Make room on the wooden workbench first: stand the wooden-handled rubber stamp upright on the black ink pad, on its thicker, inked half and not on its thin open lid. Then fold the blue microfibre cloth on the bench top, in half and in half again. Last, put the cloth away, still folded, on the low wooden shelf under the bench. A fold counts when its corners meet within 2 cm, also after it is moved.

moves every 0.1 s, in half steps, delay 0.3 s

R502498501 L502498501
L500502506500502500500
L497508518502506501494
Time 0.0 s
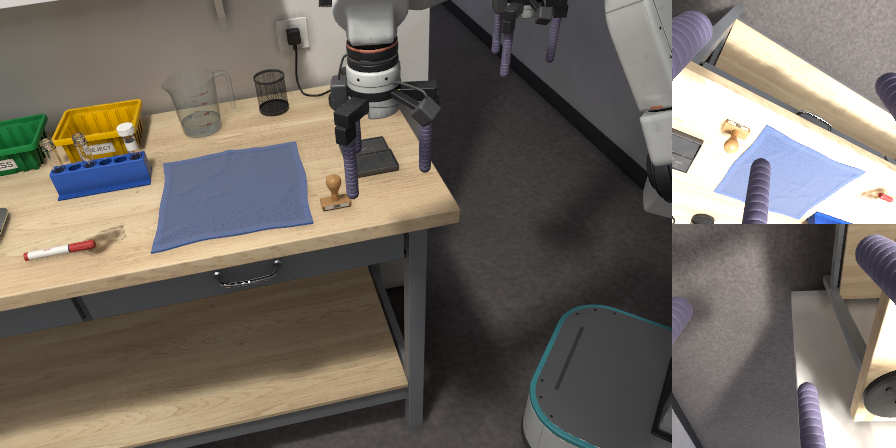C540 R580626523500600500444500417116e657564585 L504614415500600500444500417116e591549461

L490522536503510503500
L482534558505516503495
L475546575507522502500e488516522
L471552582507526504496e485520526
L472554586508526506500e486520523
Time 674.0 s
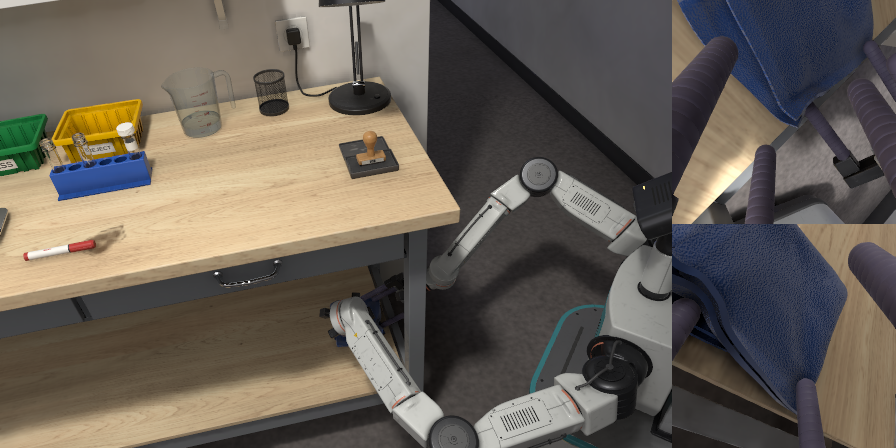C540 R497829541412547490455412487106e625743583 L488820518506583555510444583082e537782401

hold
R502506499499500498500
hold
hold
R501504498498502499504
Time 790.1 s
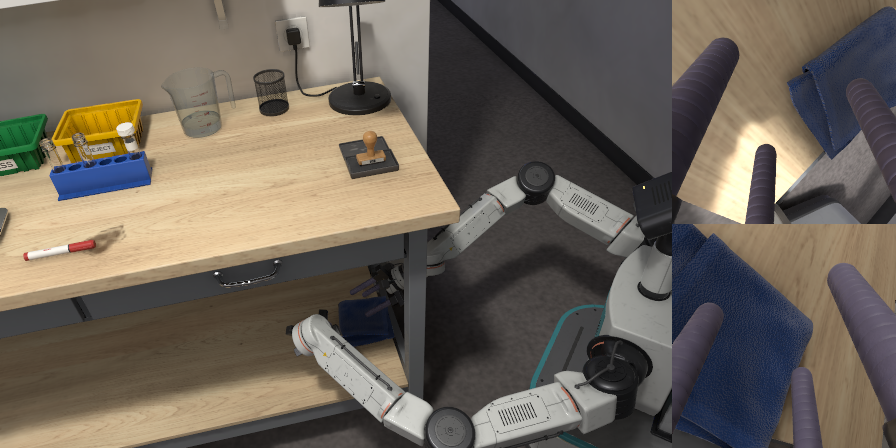C540 R487818539417555493445417496078e624750585 L465820503507583555510444582080e536781406

R467518493
R471518494
R482520497
R491516499
R498514501
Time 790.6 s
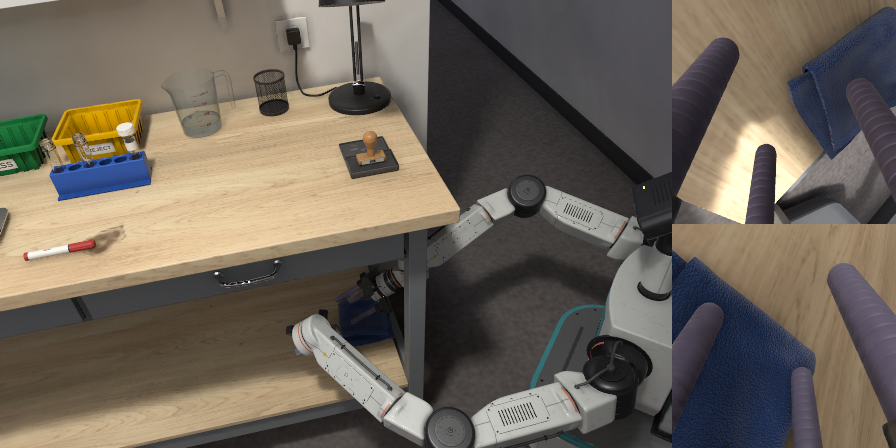C540 R477823538417556494444417496078e616755576 L465820504507583555510444582080e536781406

R500512500
R500510500
R502510499
R502510499
R502510499
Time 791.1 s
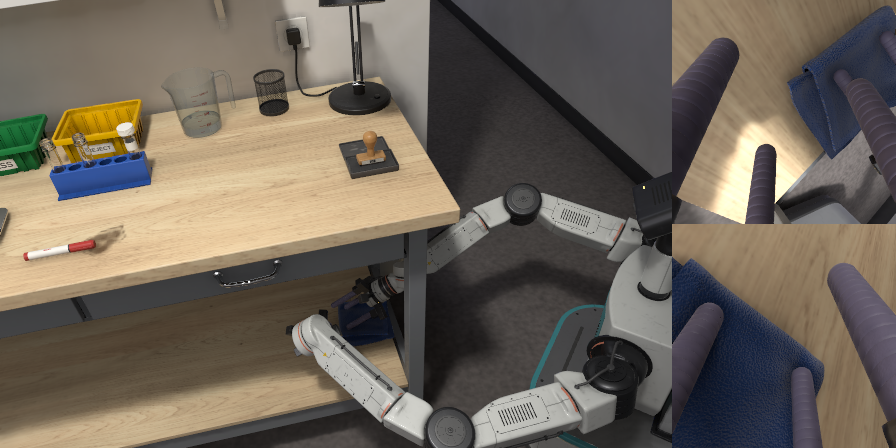C540 R474829537417556494444417496078e613759573 L465820504507583555510444582080e536781406

hold
R500506500
R494506500
R489504497
R484504496
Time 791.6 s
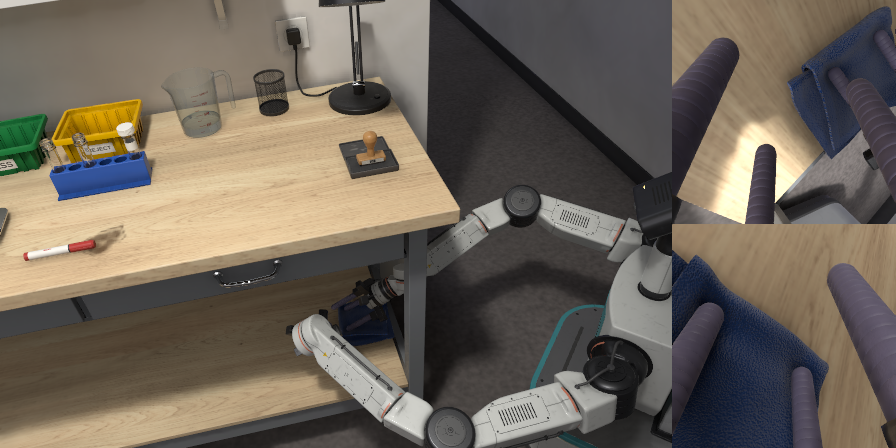C540 R474830537417556494445417496078e613761573 L465820504506583555510444582080e536781406

R484504495
R484504495
R481504493
R482504495
R484504495
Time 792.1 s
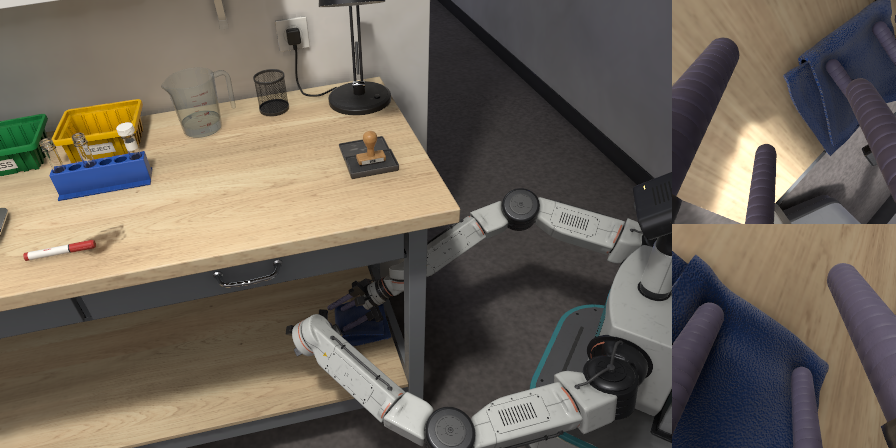C540 R470830537417556494444417496078e611762570 L465820504507583555510444582080e536781406

R484504495
R484504495
R484504495
R488504495
R493504498
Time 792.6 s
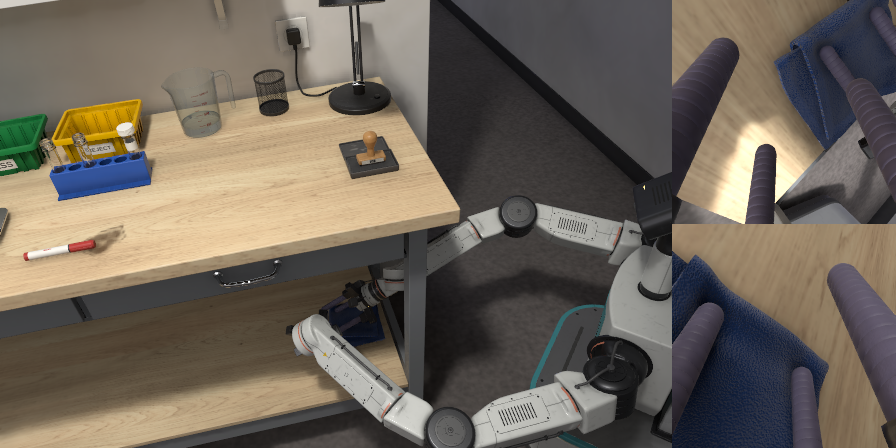C540 R465830536417556494444417495078e608764565 L465820504507583555510444582080e536781406

hold
hold
R501500498
R501492498
R502486499
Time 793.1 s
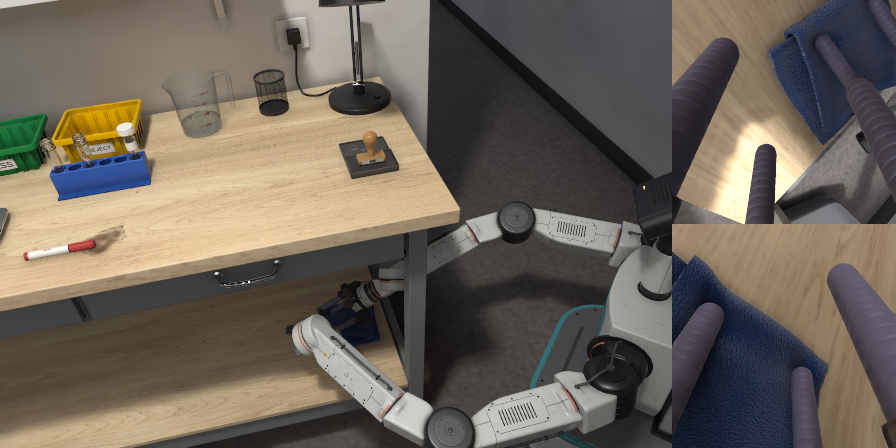C540 R463830535417556494444417496078e607767562 L465820504507583555510444582080e536781406

R502482499
R502480499
R506478498
R518476497501498502500
R529476493499496502505
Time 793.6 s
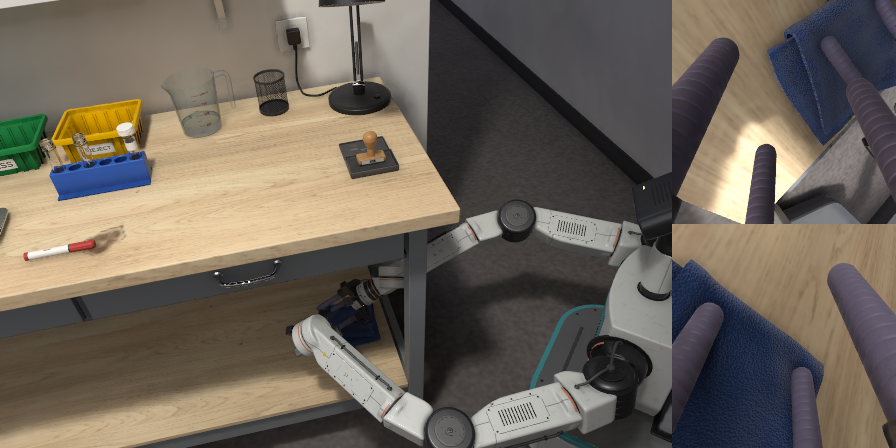C540 R463828535417556494444417496078e607765562 L465820504507583555510444582080e536781406

R543482491499494504500
R553488488499492504508
R557492489499492504500
R559492488499492504504
R559492488499492504500
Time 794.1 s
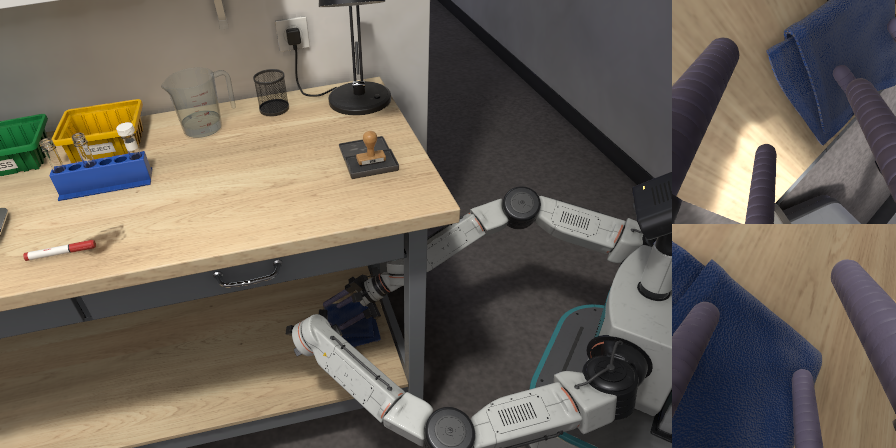C540 R470823533416554491447416494087e611758568 L465820504507583556510444582080e536781406

R557490487499492504503
R557492487499492502500
R555492488497492503504
R555492489499492504500
R555494489499492504500e533520540
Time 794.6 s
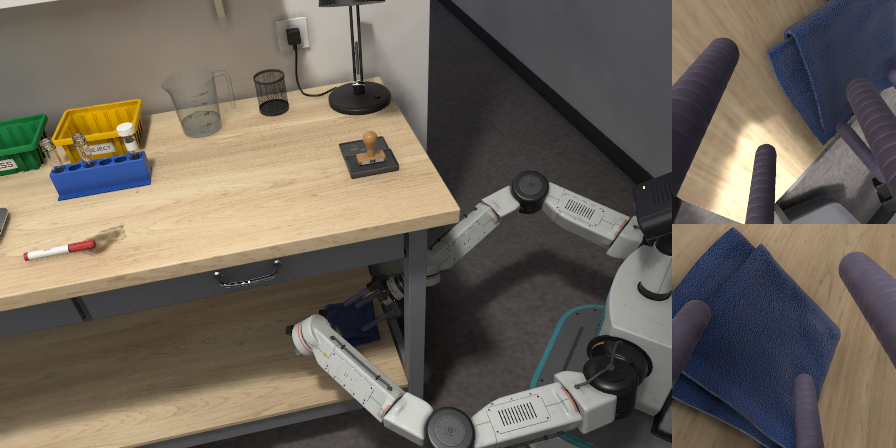C540 R485821530415550485451413491094e620756583 L465820504507583556510444582080e536781406

R545494490499494502500
R533496492499496502500
R517494495
R506500500500500500503
R500498500500500500500
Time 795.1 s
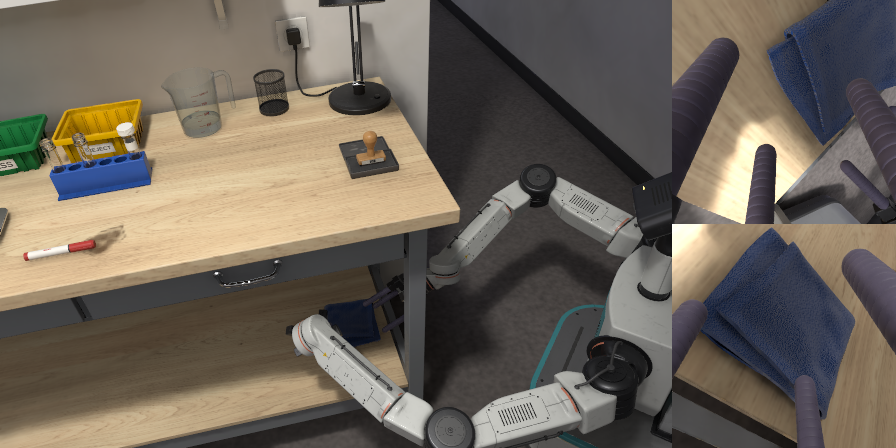C540 R499819527414547479454412489098e630758594 L465820504507583555510444582080e536781406

R500498500
hold
hold
R489500503500502500483 L503498503504498501500
R476504505500504500460 L506498506510498499497
R466508504500504500460 L512502511518496499500
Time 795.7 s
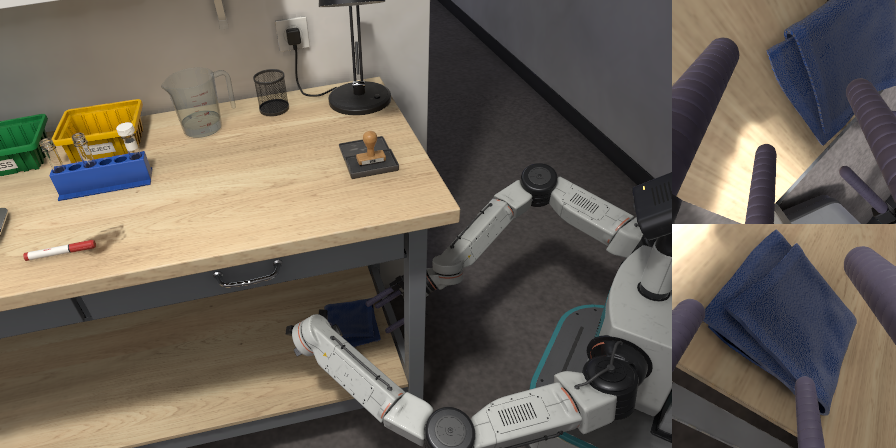C540 R500819527414547478455412488101e631759595 L465820504507583555510444582080e536781406

R460508506500504500460 L518502518525492501497e517536459
R461510503500504500472 L520502519532490501500
R465514502500504500482 L521500521535488500500
R468516499 L521500521535488500500
R472514496501502502500 L523500520535490500495
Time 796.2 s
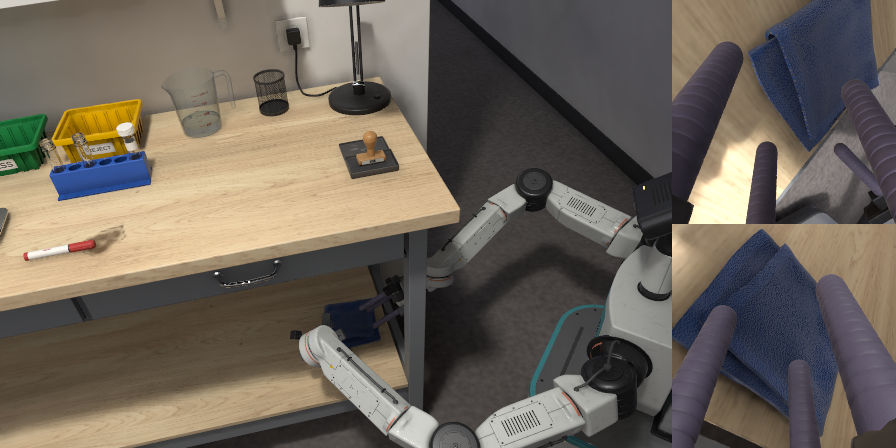C540 R492821528414547481454412490060e626760591 L468821507504573568506432573074e538785399

R478514496 L523500520537490499500
R484512496 L520502519535490500500
L520508517529492499500
R499498498 L520514519521494500500
L518520519513496500500
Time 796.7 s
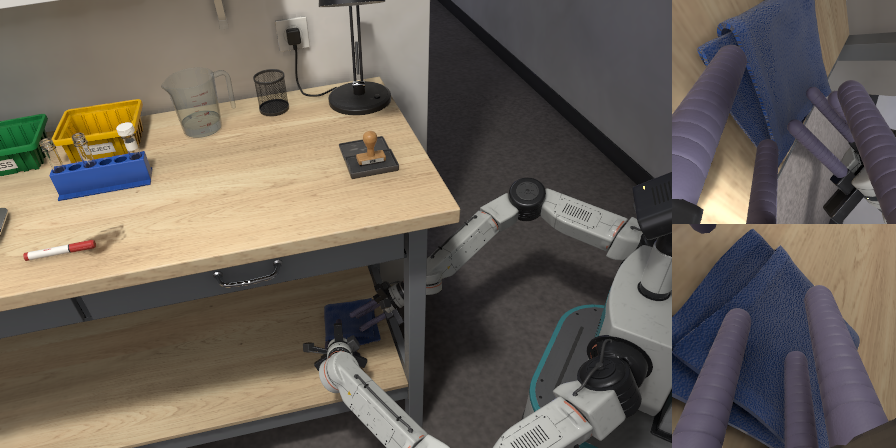C540 R484826527413547483454412491043e621764585 L474822512496547588499412547069e545794387

L516522518
L512522513502500499500
L509520510
L506516505
L502514501
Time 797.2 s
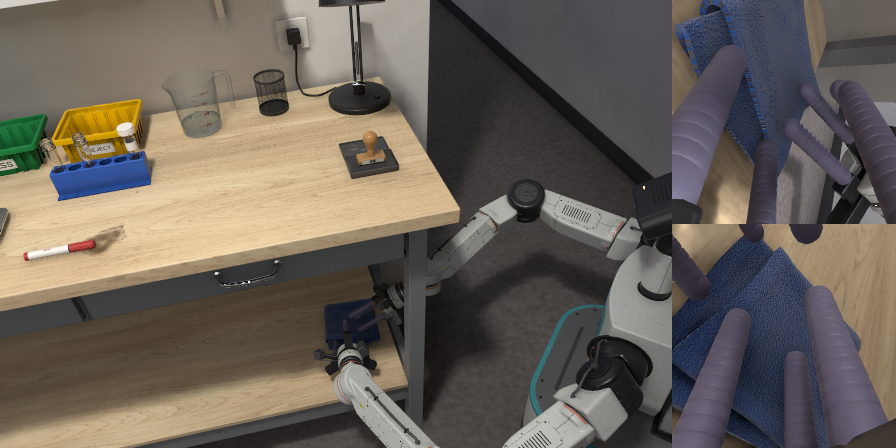C540 R483827527413547483454412491043e620765584 L478827517492534594497406534069e548800383

L500510500e502514506
L500506500e502514506
hold
L500504500
hold
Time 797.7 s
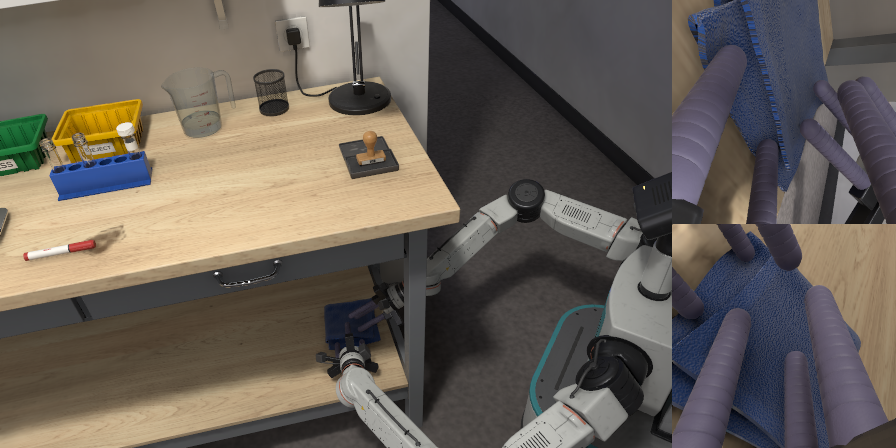C540 R483827527413547483454412491043e620765584 L479831518492534594497406534069e549803384

hold
R500504500
R500508500
R500510500
R500510500
R502512499
R502512501
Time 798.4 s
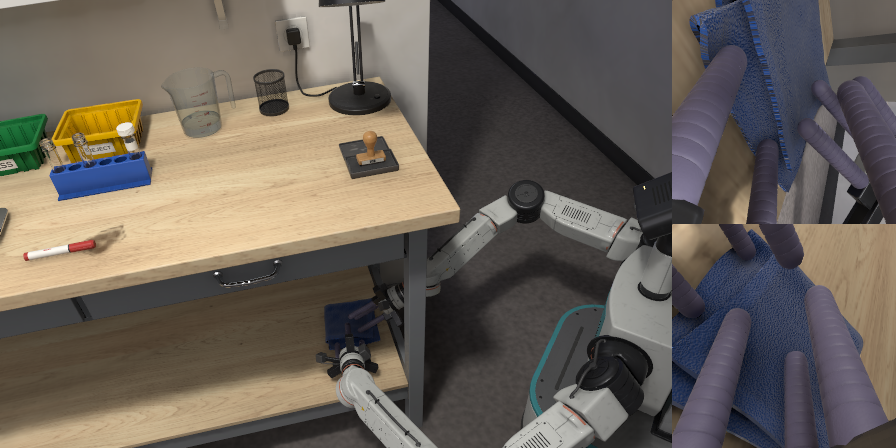C540 R483828527413547483454412491043e620766584 L479832518492534594498406534069e549803384

R501510502
R500510500
R502506499
R502502501500500500493
R501502504
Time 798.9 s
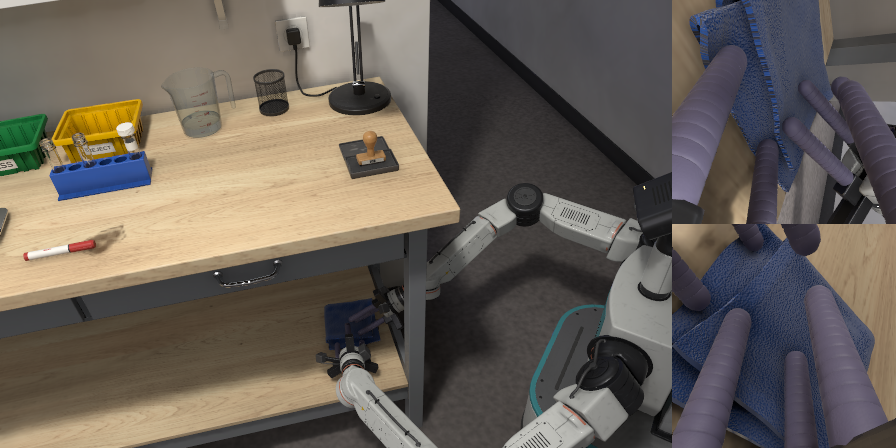C540 R483831527413547483454412491043e619769584 L479831518492534594498406534069e549803384

R502504506500500500486
R502506508
R502504508500500500494
R500502508
R500502508500500500493
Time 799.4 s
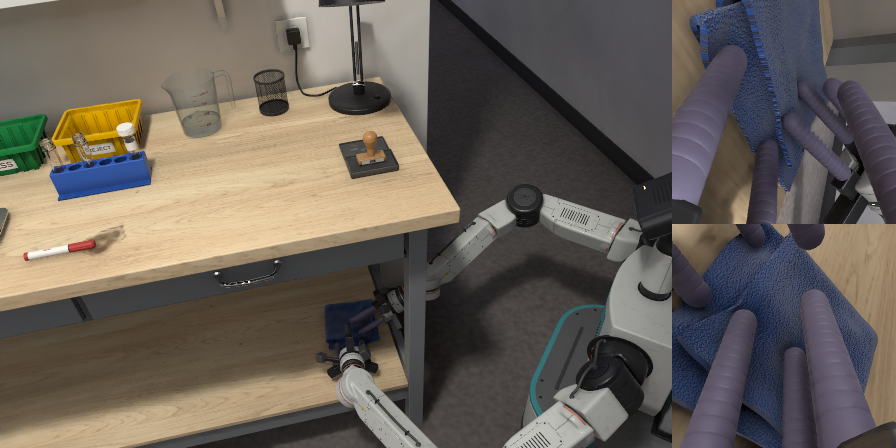C540 R483832528413547483454411491028e620770584 L479832518492534594498406534069e549803384

R502504508
R502504508500500500494
R500502508
R500502506
R502502506
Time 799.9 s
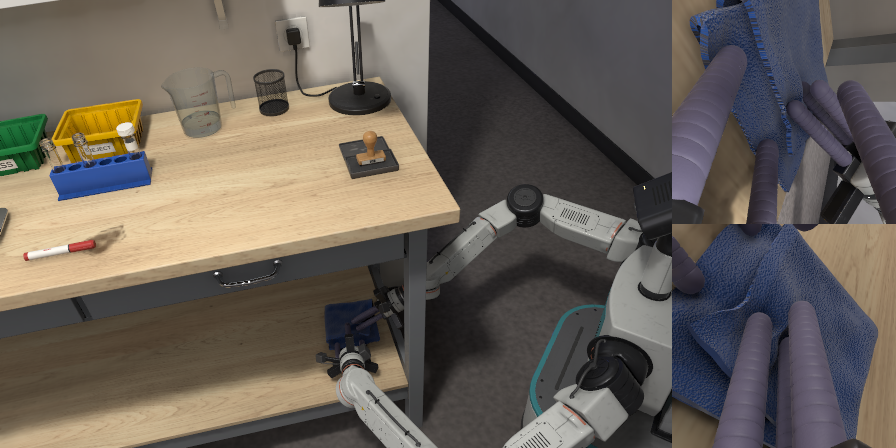C540 R484833530413546483455411491015e620770585 L479831518492534594498406534069e549803384

hold
hold
R501500502500500500489
hold
R501500504
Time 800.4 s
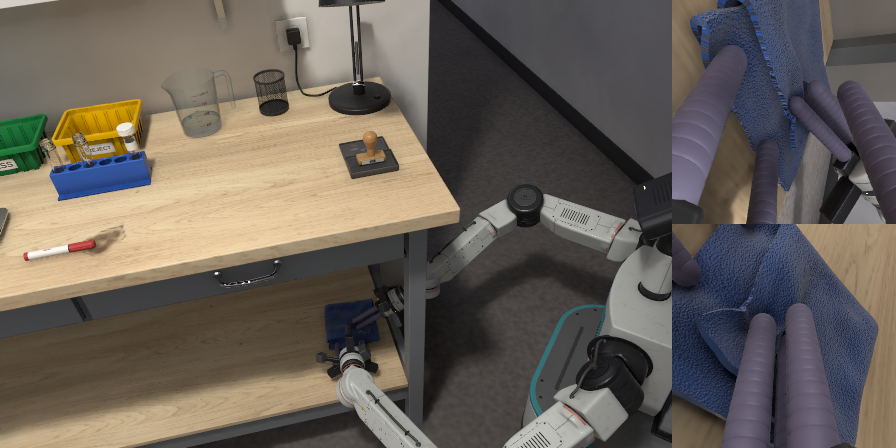C540 R484834531413546482455411491010e621771586 L479831518492534594498406534069e549803384

hold
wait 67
R501498502
R501492502
R501488502
R502486501
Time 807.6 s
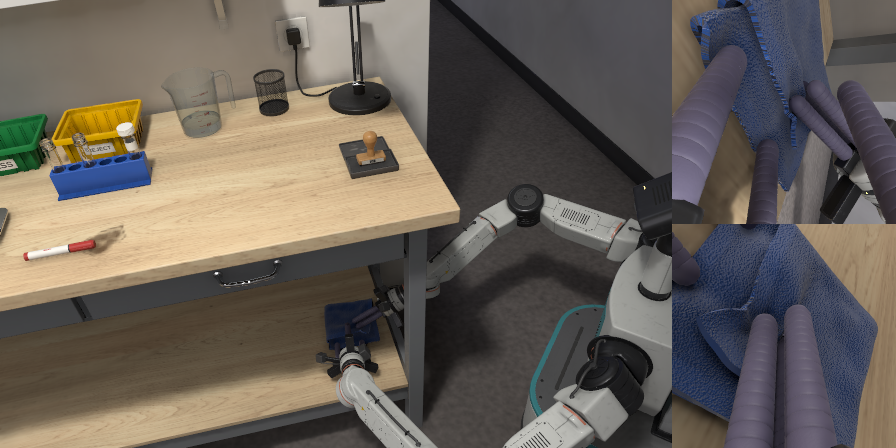C540 R484833531413546482455411491008e621771586 L479832518492534594498406534069e549803384

R503488497
R505490494
R506494492
R506496494
R506496494
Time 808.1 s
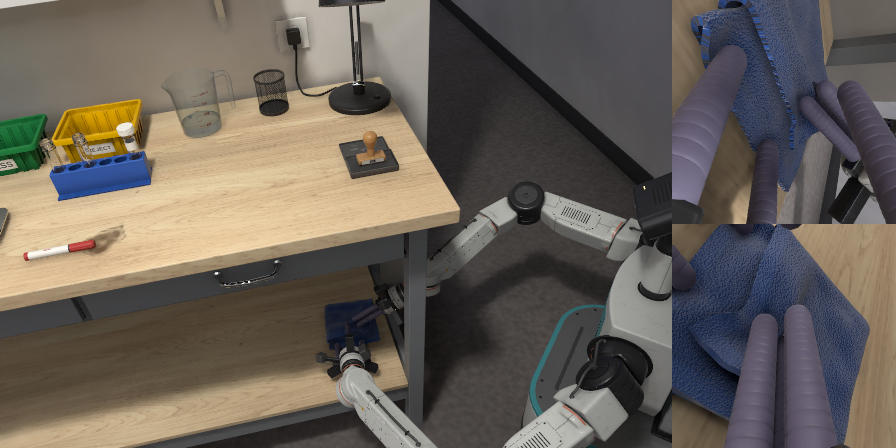C540 R484831531413546483454411491008e621769586 L479832518492534594498406534069e549803384

R506496494
R506496494
hold
R501498498
R502498499
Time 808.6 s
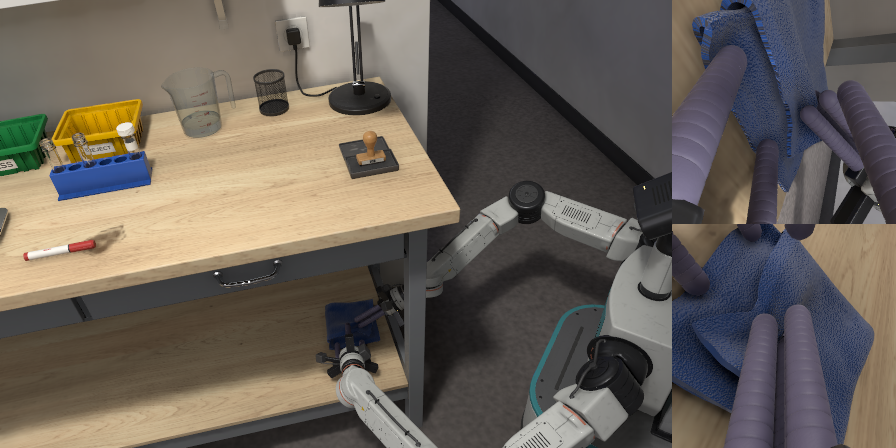C540 R486830529413546483455411491008e621768586 L479832518492534594498406534069e549803384

R502498499
hold
hold
hold
hold
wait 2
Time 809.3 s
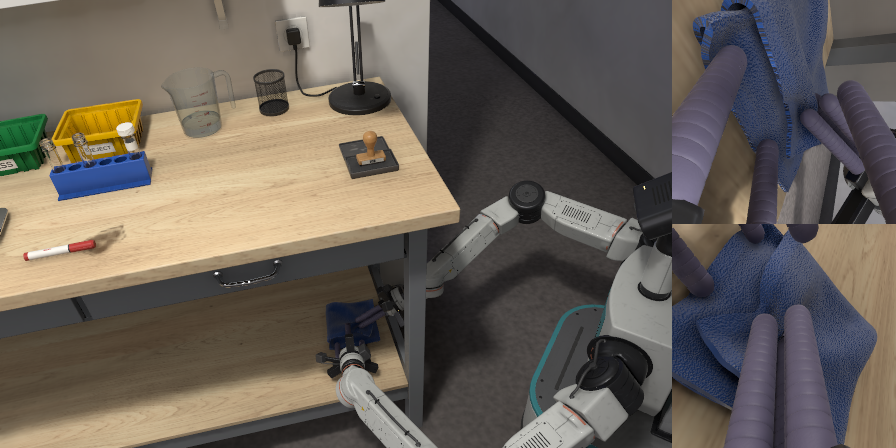C540 R486830529413546483455411491008e621768586 L479832518492534594498406534069e549803384

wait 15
R500500500
R500504500
R502506499
R502506501
R501506502
R500506500
R502506499
R502506499
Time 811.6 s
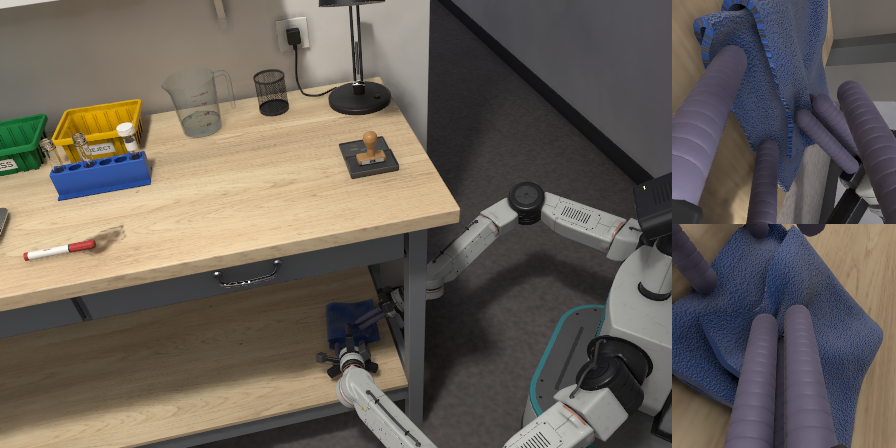C540 R486832529413546483454411491008e621769586 L479832518492534594498406534069e549803384

hold
L502502499
L501496498
L501488496
L502480493
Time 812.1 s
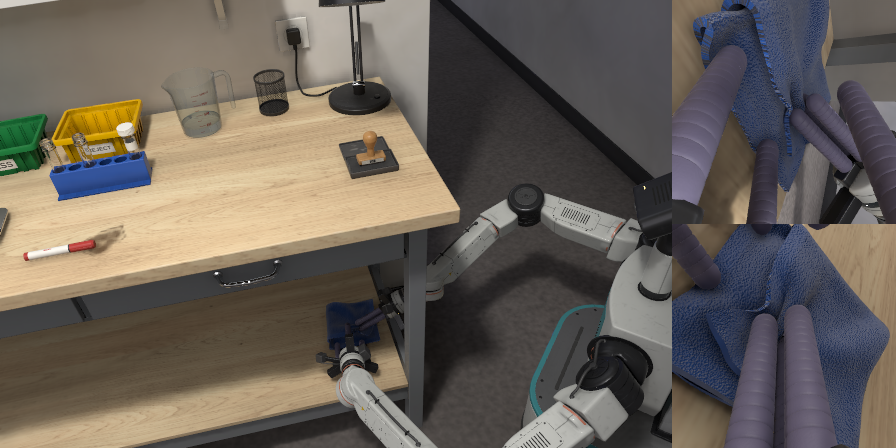C540 R486833529413546483455411491008e621771586 L479831518492534594498406534069e549803384

L502474493498500499500
L498476492490502501500
R500500500498500499510 L493480490484506501503
R500498500489500497500e503510503 L486482488475508499500e491486511
R501496498477500494500 L481486485466510500505e474468533
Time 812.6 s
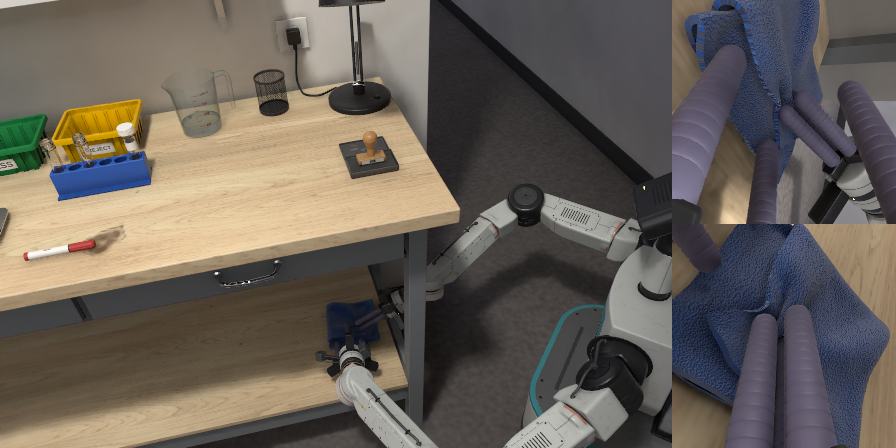C540 R486833529413546483455411491008e621771587 L479828516492536593497407535069e549801383

R501494496471500494500 L480486483465512500500
R502490493471500494511 L480480481465512502503
R500492494475500495500 L480488481463512501500
R501490496482500497510 L480482481463510501500
R501490491489498497500 L482486482467510502500
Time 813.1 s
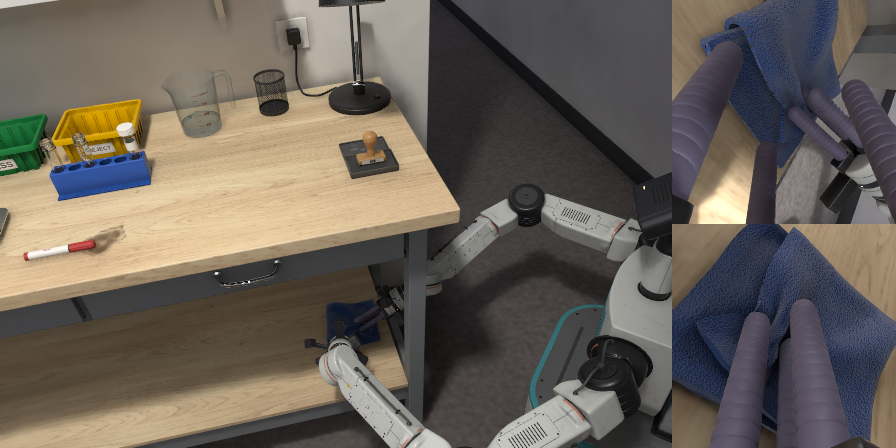C540 R486832528415546475451413506023e622772588 L474824512500559581502419559077e543792389

R500492494493500498510 L483486484471510501503
R499492490 L488490487477506501500
R502494493 L493490492486504502500
R502496493 L498496494492502500500
L500496500
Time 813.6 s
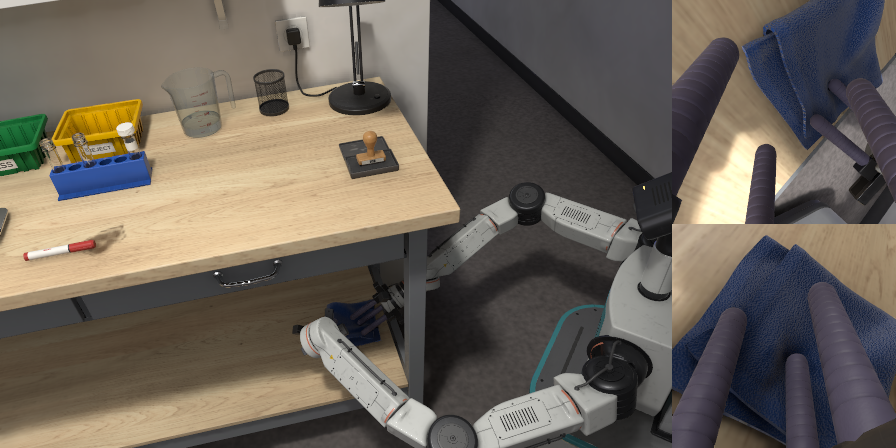C540 R485830526416544469449415517048e623771588 L469820508507580559509440580080e537783402

hold
hold
hold
R500494500
R500490500
R502486499
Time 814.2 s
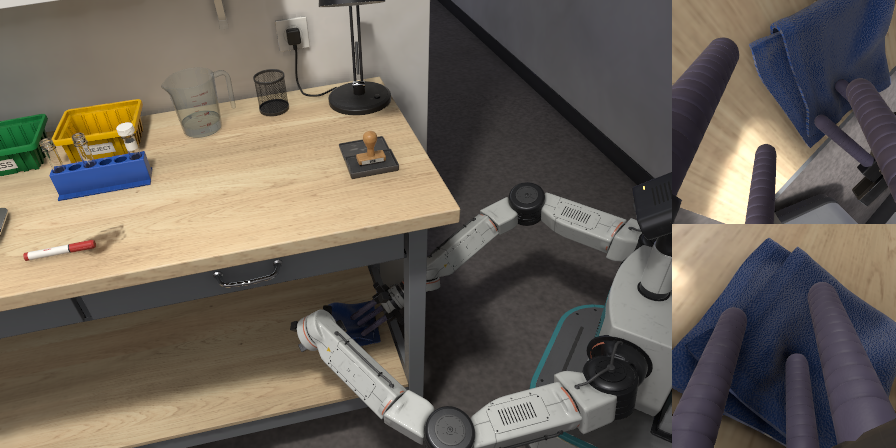C540 R485829525416544469449415517048e622771588 L468820507507583555510445583080e536781406

R502484499
R500484500
R502484499500500500503
R506480500
R511478501504498501515
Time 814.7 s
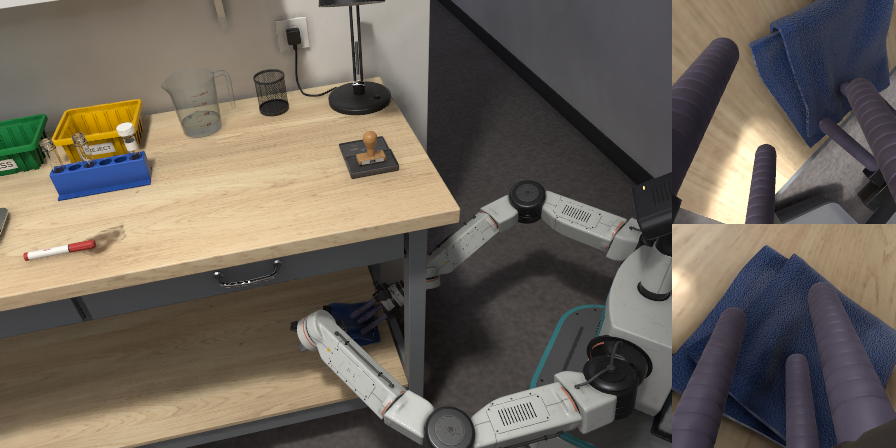C540 R485827525416545469449415517048e622769588 L468820507507583555510444583080e536781406

R523480499511498503500
R537486497518498505514
R543486497520496504500
R545484497520496504514
R545486497523496506500
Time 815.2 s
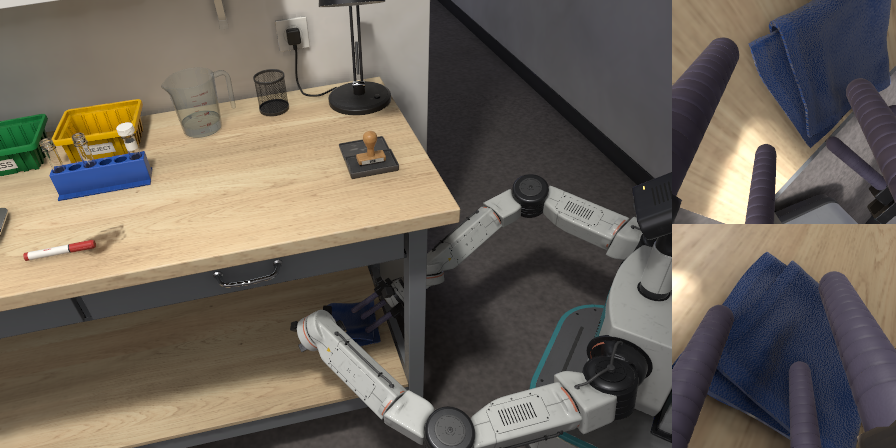C540 R489823525416545471450414511070e624764589 L468820507507583555510444583080e536781406

R543490497521496506506e517488514
R532490496516496504500e511490509
R522492497511498501500
hold
R504498501
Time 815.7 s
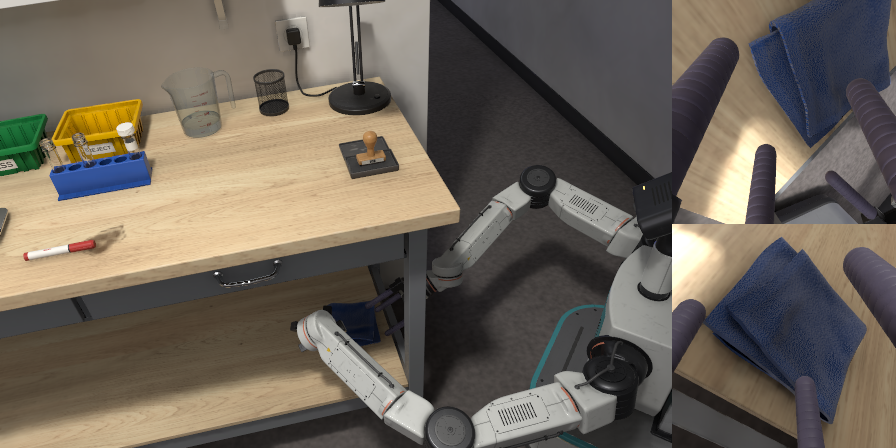C540 R501820524414546477455411492100e630760594 L468820507507583555510444583080e536781406

hold
hold
R496498499505500503496 L503500503504498501497e501516498
R492498500509500503485 L506502505511496501491
R484496501518500505500 L507506508519494500500
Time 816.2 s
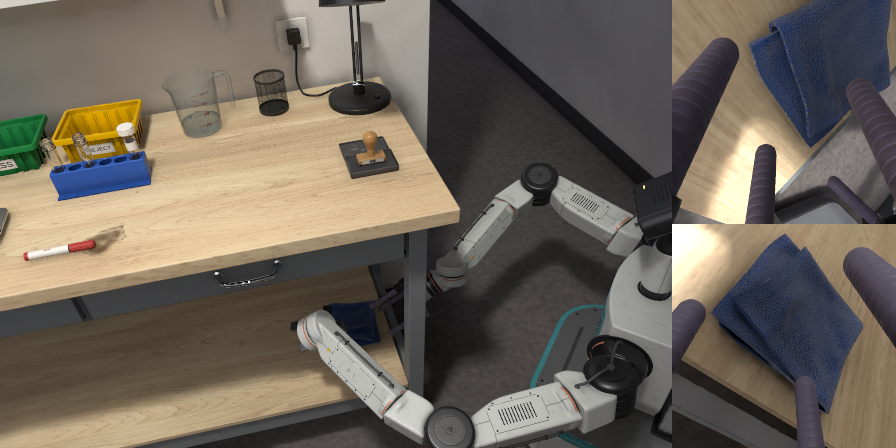C540 R503819524414547478455412489100e631758595 L468820507507583555510444583080e536780406

R477492501525500507471 L510504512527492500492
R473496502531500507500 L510508514533490498500
R470494503534502508463 L511508515535490498493
R469496501530502508500 L513506515537490499500
R473502500523500506500 L513506515537490499494
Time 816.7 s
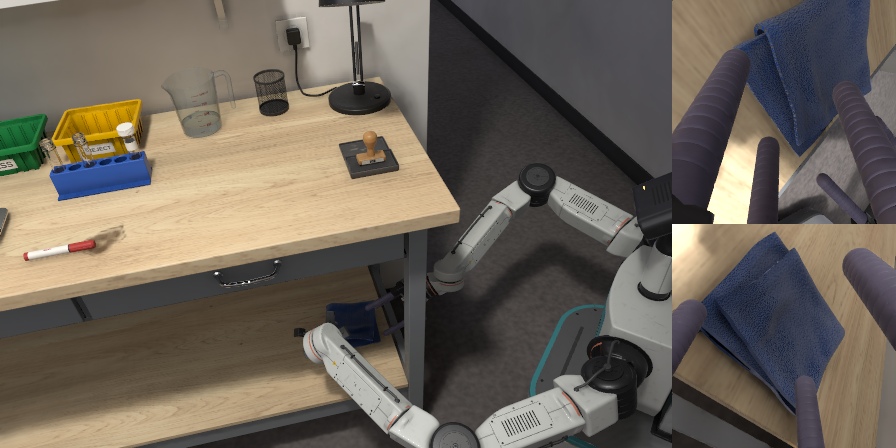C540 R499819524412546485458413475091e628756591 L470822509504573568506432573063e538785399

R474510497514500504500 L512508513533490498500
R476516497507500502500 L512508513529492499500
R480518498 L511516515519494500500
R486512496502500501500 L512526517510496499500e509532501
R493506498 L511526515
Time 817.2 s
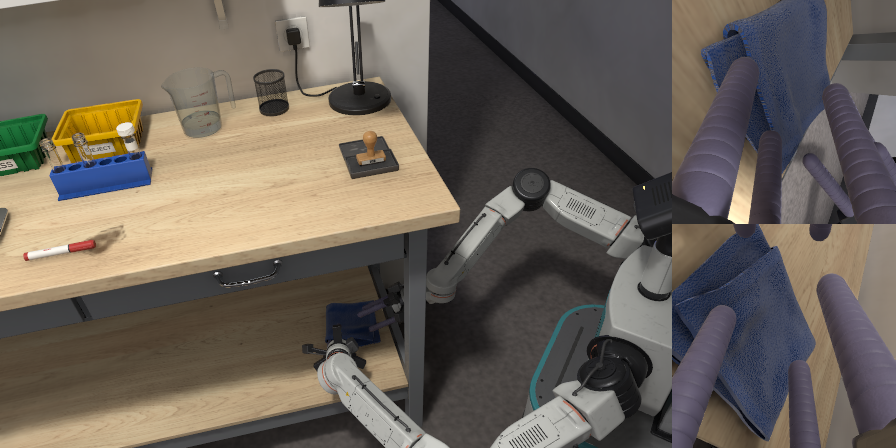C540 R490820524410543495463418456062e621752581 L473824513497547588499412547050e544794388

L509522510
L506514505
L502514501
L500510500
R500498500 L500508500
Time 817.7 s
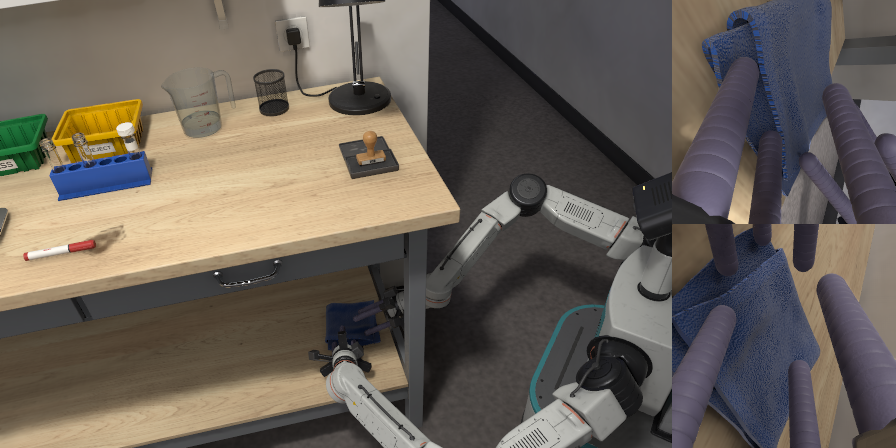C540 R487823524410543496463419455062e618755579 L476831516495541591497409541050e546800387

R500502500
R502508499 L502504499
R502510499
R500510500
R500512500
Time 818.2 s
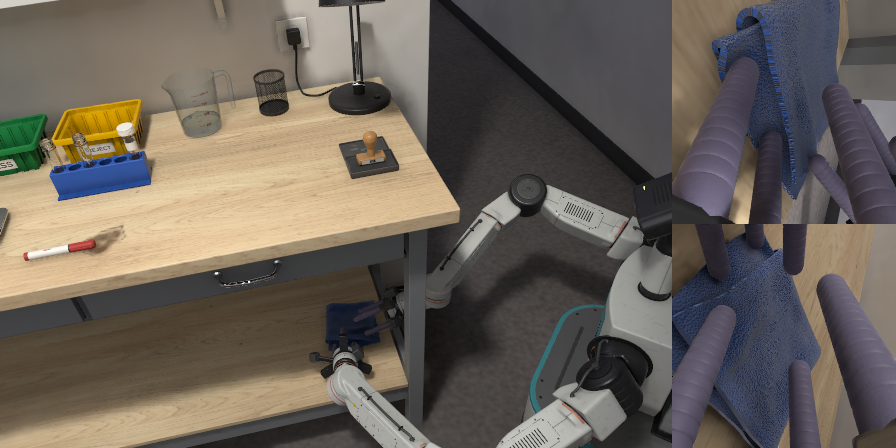C540 R487823524410543496463419455062e618755579 L475833516495541591498409541050e546801387

R502512499
R502512499
R501508502
R501504502
hold
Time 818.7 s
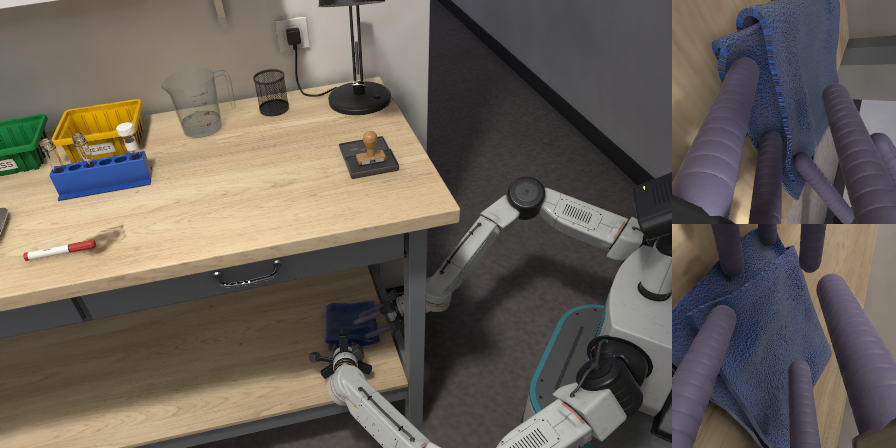C540 R487827523410543496463419455062e617758579 L475833516495541591498409541050e546801387

R502500499
R504500501
R506500500
R506500500
R508500500
R508500500
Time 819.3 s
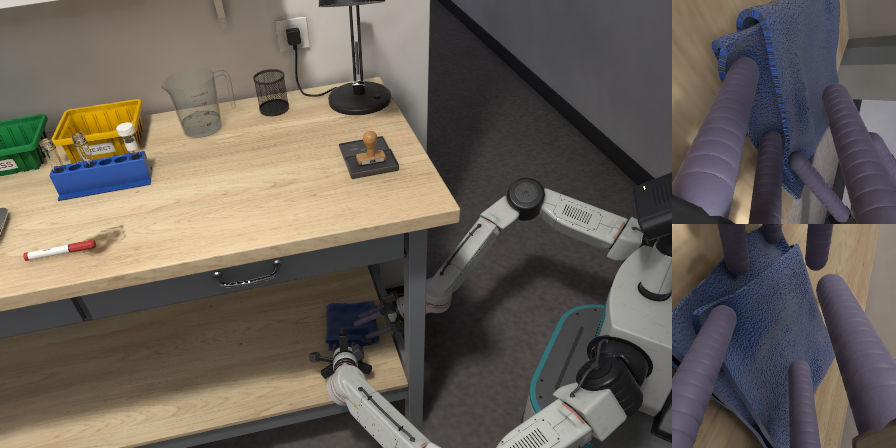C540 R488828524410543496463419455062e617759579 L475833516495541591498409541050e546801387

R509500501
R509500501
R509500501
R508500500
R508500500
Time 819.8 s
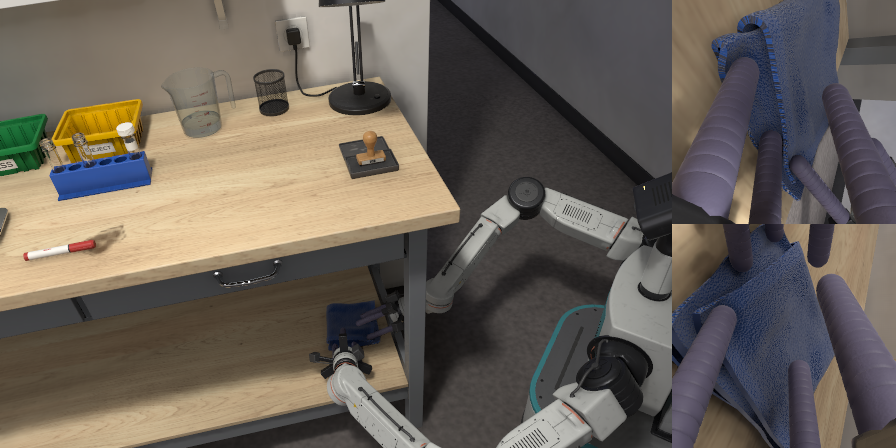C540 R489828524410543496463418455062e618759580 L476833516495541591498409540050e546801387

R508500500
hold
hold
hold
hold
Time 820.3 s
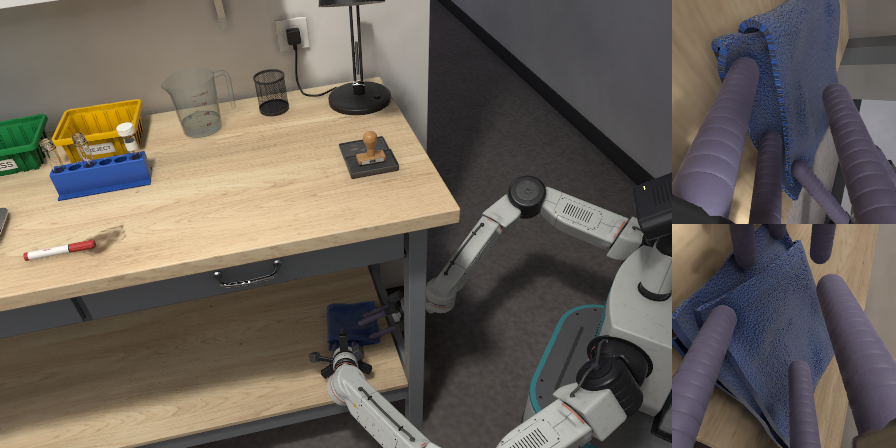C540 R491828524410543496463418455062e618759581 L476833516495541591498409541050e546801387

R504500501
R507500502
R507500502
R507500502
R507500502
hold
R504500501
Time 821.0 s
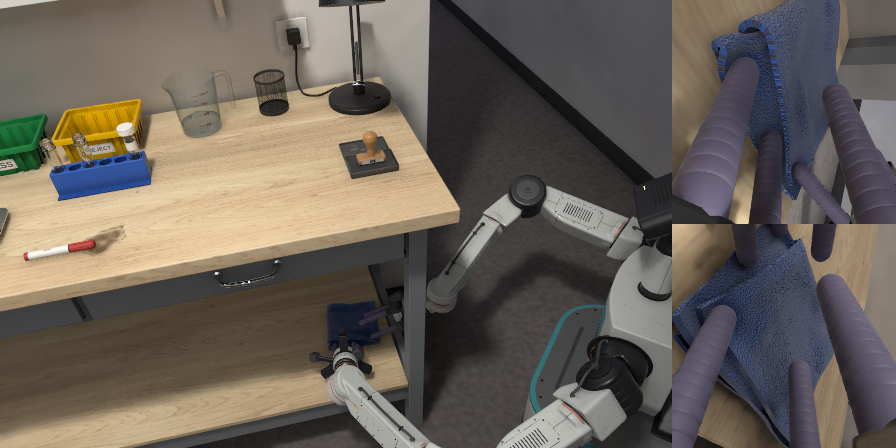C540 R492828524410543496464418455062e619758581 L476833516495541591498409541050e546801387

R504500501
hold
hold
L502498499
L501492498
L501486498
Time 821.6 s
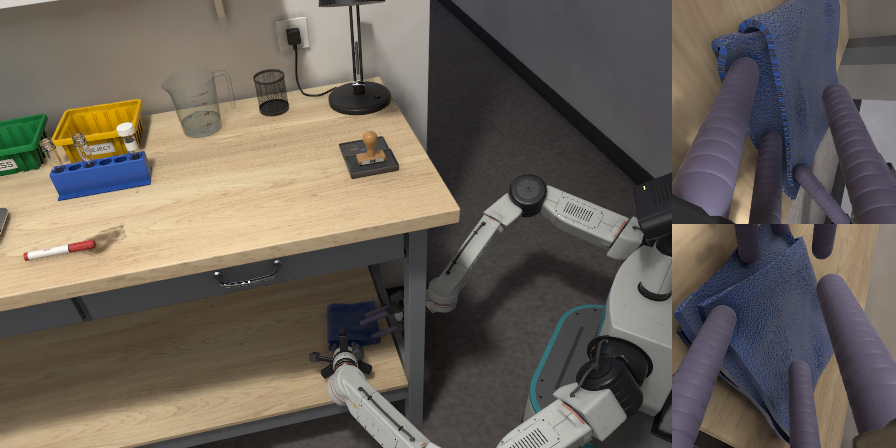C540 R492828524410543496463418455062e619758582 L476833516495541591498409541050e546801387

L501480498
L499476496496502501500
L496476495492504500507
R502496499 L493478490484506501500
R502492499 L492482486473508502514
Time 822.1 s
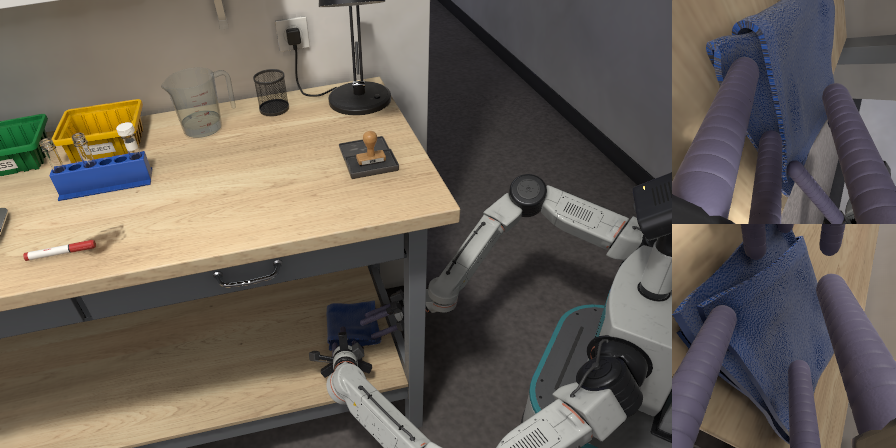C540 R492828524410543496463418455062e619758582 L476831516495541591497409541050e546800387

R502488501 L488480483467510502500
R501486502 L487480483465510502508
R500484500 L484480482465510502500
R502484499498500501500e501500502 L485480479465510500506
R504480499496500499500e504498505 L486480481467508502500e480472550
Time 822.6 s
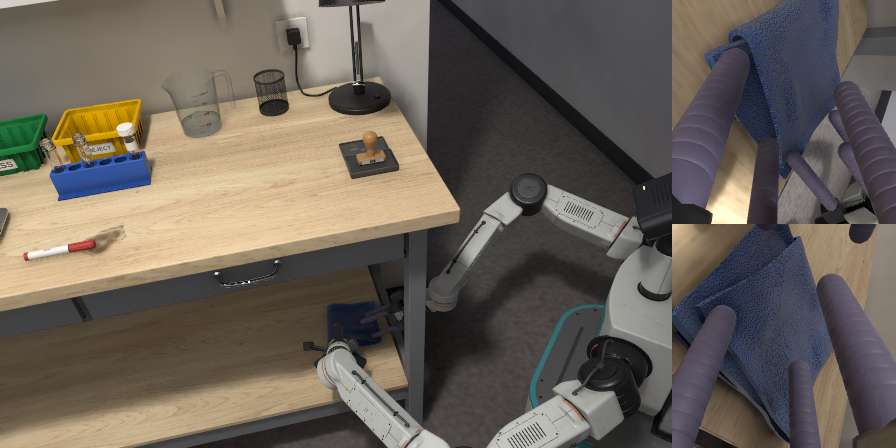C540 R493827524410543496463419455062e620757582 L473826513500557582501418557064e542792391

R506478500493500498510e506494506 L489482485471508502500
R513482500487500498500e513496515 L492488488477506501500
R521488502480500496524e518508526 L495490491485504500500
R527490500473500494500e525514534 L499494496
R531488499469500493510e531516539 L500496500498500501503
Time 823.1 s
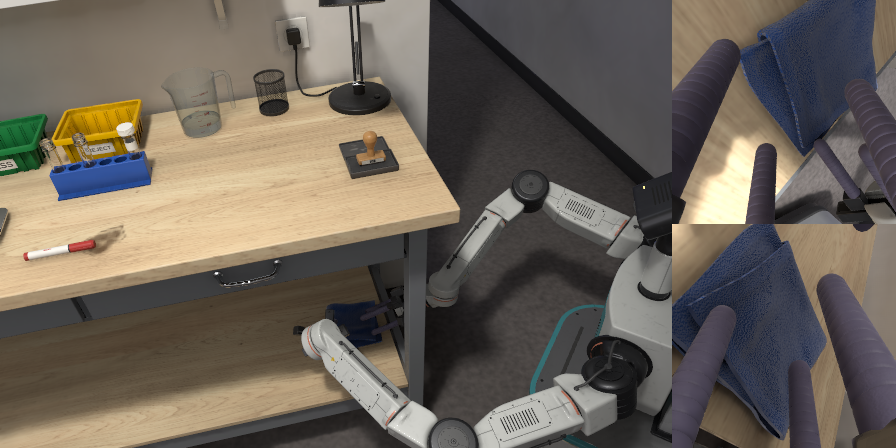C540 R493822524410544495462418458062e621755583 L469821508506579561508439579078e537784402

R530488501469500493500e529514535
R525490501472498492503e526514530
R518494499479498494500e519512521
R512494498487500498500
R506496500
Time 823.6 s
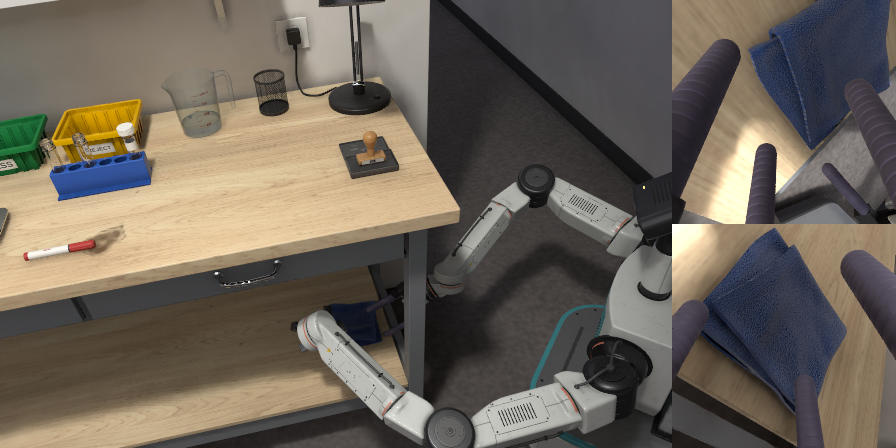C540 R500820524413546484457412479096e628757592 L468820507507583555510444583081e536781406

hold
hold
R496496501504498501496
R490496503511500503484
R480496504520500504500
